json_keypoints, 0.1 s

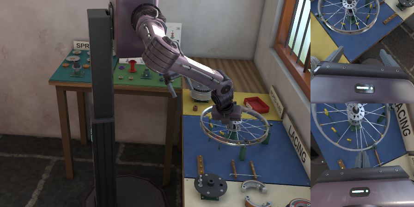R 390 -380 177, 40 25 -88, 82 -54 22, 1. L 283 -49 176, 34 -56 -76, -86 -52 0, 110. Base. Camera -196 -1453 952, 21 84 -50, 98 -22 4
{"right": {"points": [342.2, -410.5, 283.1, 381.5, -374.3, 175.1, 398.8, -385.7, 179.7]}, "left": {"points": [242.0, 17.9, 267.1, 227.3, -82.6, 175.9, 338.6, -15.4, 176.5]}, "base": [0.0, 0.0, 0.000]}

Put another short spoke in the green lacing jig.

{"right": {"points": [352.8, -401.2, 286.3, 380.4, -356.6, 177.9, 399.1, -362.1, 182.2]}, "left": {"points": [242.3, 18.0, 266.7, 227.6, -82.6, 175.7, 338.8, -15.4, 176.2]}, "base": [0.1, 0.0, 0.000]}
